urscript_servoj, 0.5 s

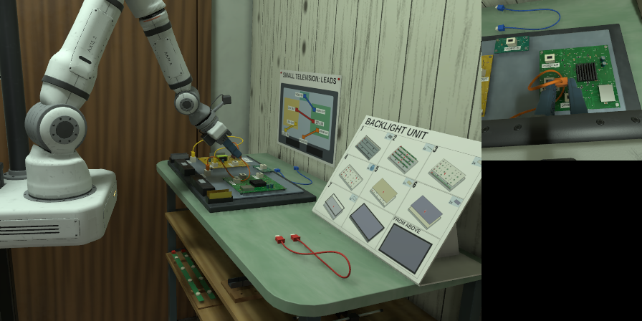R joints -31 20 134 38 -20 158, 520 227 125, 66 16 -73, 22 -97 -1, 17. Torso joints 524. Base. Camera 330 -1092 426, 15 96 -24, 99 -15 2
servoj([-0.5489, 0.3531, 2.3463, 0.6558, -0.3529, 2.7634])
rq_move(216)
set_torso([0.524])
set_base([0.000, 0.000, 0.0000])

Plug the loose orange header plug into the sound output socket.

servoj([-0.5434, 0.3938, 2.3616, 0.6634, -0.3532, 2.7682])
rq_move(255)
set_base([0.000, 0.000, 0.0001])
